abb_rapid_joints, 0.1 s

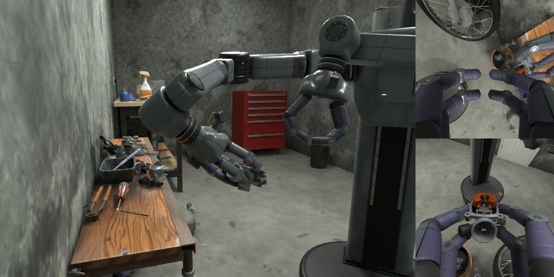R joints 88 57 -99 71 131 -111 -49, 544 -373 118, -62 45 -65, 45 87 18, 53, tips 22 -36 176, 22 36 175, -22 11 173, -22 -17 173. L joints 82 7 -82 111 69 -93 -154, 485 -226 202, 24 -17 -96, 22 -95 22, 14, tips 22 17 156, 22 -17 156, -22 -17 156, -22 17 156. Torso joints 488. Camera 1171 -130 337, -86 -47 -18, -48 88 0
T_ROB_R: MoveAbsJ [87.9,56.7,-98.6,71.1,131.5,-111.4,-48.9], vmax, fine, tool0;
T_ROB_R: g_MoveTo 52.9;
T_ROB_R: Set_thumb [22.4,-36.4,175.6];
T_ROB_R: Set_index [22.1,35.6,175.3];
T_ROB_R: Set_middle [-22.1,10.9,173.4];
T_ROB_R: Set_ring [-22.1,-16.6,172.9];
T_ROB_L: MoveAbsJ [81.6,7.2,-82.0,111.2,69.0,-92.6,-154.2], vmax, fine, tool0;
T_ROB_L: g_MoveTo 14.0;
T_ROB_L: Set_thumb [22.1,16.7,156.2];
T_ROB_L: Set_index [22.1,-16.5,155.7];
T_ROB_L: Set_middle [-22.1,-16.5,155.7];
T_ROB_L: Set_ring [-22.1,16.8,155.9];
Set_torso [488.3];

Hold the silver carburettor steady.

T_ROB_R: MoveAbsJ [87.0,57.3,-99.0,73.1,138.3,-107.7,-40.5], vmax, fine, tool0;
T_ROB_R: g_MoveTo 38.5;
T_ROB_R: Set_thumb [21.7,-12.8,168.2];
T_ROB_R: Set_index [23.1,5.2,164.6];
T_ROB_R: Set_middle [-21.1,-6.1,165.5];
T_ROB_R: Set_ring [-21.1,-9.6,170.9];
T_ROB_L: MoveAbsJ [81.2,7.2,-81.8,110.5,70.6,-93.1,-155.5], vmax, fine, tool0;
T_ROB_L: g_MoveTo 14.4;
T_ROB_L: Set_thumb [22.1,16.5,155.4];
T_ROB_L: Set_index [22.1,-17.1,156.1];
T_ROB_L: Set_middle [-22.1,-17.1,156.1];
T_ROB_L: Set_ring [-22.1,17.1,156.1];
Set_torso [491.3];
